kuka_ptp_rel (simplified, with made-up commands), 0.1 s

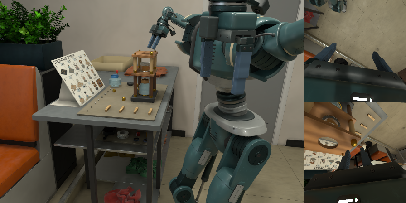R joints 104 140 -74 112 -67 95 137, 155 -553 341, 49 19 -85, -34 94 1, 31. L joints 26 118 -6 115 122 -98 20, 290 420 413, 0 0 -100, 0 100 0, 110. Torso joints 457. Base. Camera 546 840 534, -26 -90 -34, -96 27 2

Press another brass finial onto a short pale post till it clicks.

R: PTP_REL {A1 -0.18, A2 -0.15, A3 0.41, A4 0.02, A5 0.21, A6 0.13, A7 0.28}
